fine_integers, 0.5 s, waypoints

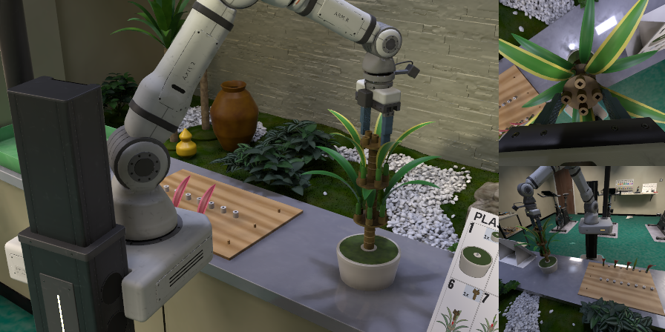R 487 -360 387, 0 1 -100, -59 -81 -1, 69. Base. Camera -988 -831 999, 80 44 -41, 47 -88 -2
48717,-35993,38735,-29825,9649,70,6917,0,0,0

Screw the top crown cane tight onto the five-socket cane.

48630,-36016,38713,-20151,24071,83,5976,0,-2,-1
